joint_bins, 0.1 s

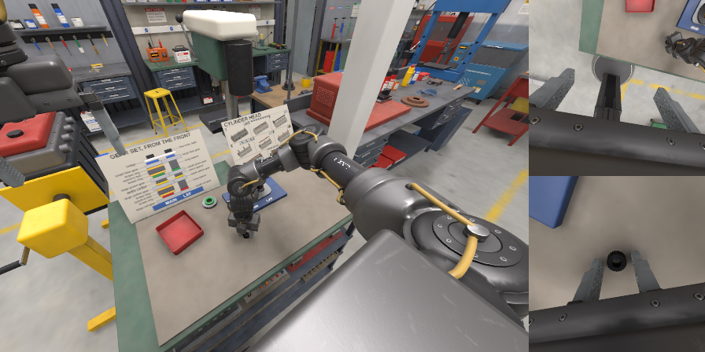R joints 77 27 -111 92 -64 -12 21, 492 -219 28, 0 0 -100, -73 -68 0, 40. L joints 160 -2 -138 96 -29 65 -167, 455 56 555, 0 0 -100, 0 -100 0, 110. Torso joints 923. Base. Head -35 43. Camera 119 -48 724, 60 -42 -68, -57 -82 0

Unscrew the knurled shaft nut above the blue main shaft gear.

133 131 134 136 118 131 153 92 128 128 128 128 128 128 128 255 128 128 128 128 128 128
